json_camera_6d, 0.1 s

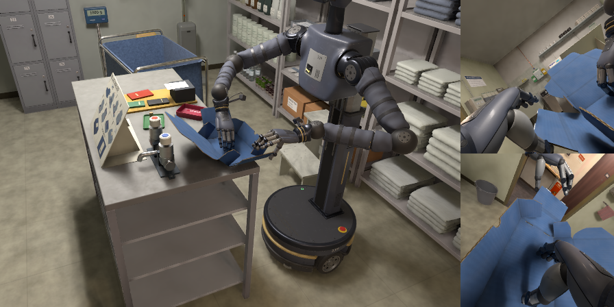R -10 -49 1687, -3 84 54, 26 53 -81, 82, tips 15 -1 125, 21 95 125, 3 96 124, -13 96 122, -28 96 106. L 128 -11 1471, -68 71 19, 66 47 59, 86, tips 15 5 124, 21 -95 127, 4 -96 125, -13 -96 122, -28 -97 106. Base. Camera 1748, 2 -84 -55
{"right": {"position": [-0.010, -0.049, 1.687], "rotation": [0.966, -0.117, 0.231, 0.258, 0.531, -0.807], "gripper": 0.082, "thumb": [0.015, -0.001, 0.125], "index": [0.021, 0.095, 0.125], "middle": [0.003, 0.096, 0.124], "ring": [-0.013, 0.096, 0.122], "little": [-0.028, 0.096, 0.106]}, "left": {"position": [0.128, -0.011, 1.471], "rotation": [-0.321, -0.527, 0.787, 0.658, 0.474, 0.586], "gripper": 0.086, "thumb": [0.015, 0.005, 0.124], "index": [0.021, -0.095, 0.127], "middle": [0.004, -0.096, 0.125], "ring": [-0.013, -0.096, 0.122], "little": [-0.028, -0.097, 0.106]}, "base": [0.000, 0.000, 0.000]}

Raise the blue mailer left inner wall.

{"right": {"position": [-0.011, -0.042, 1.695], "rotation": [0.965, -0.126, 0.228, 0.260, 0.534, -0.805], "gripper": 0.082, "thumb": [0.015, -0.001, 0.125], "index": [0.021, 0.095, 0.126], "middle": [0.004, 0.096, 0.125], "ring": [-0.013, 0.096, 0.122], "little": [-0.028, 0.097, 0.106]}, "left": {"position": [0.107, -0.045, 1.483], "rotation": [-0.322, -0.529, 0.785, 0.700, 0.425, 0.573], "gripper": 0.059, "thumb": [0.015, -0.022, 0.125], "index": [0.021, -0.091, 0.128], "middle": [0.004, -0.089, 0.125], "ring": [-0.013, -0.094, 0.122], "little": [-0.028, -0.099, 0.105]}, "base": [0.000, 0.000, 0.000]}
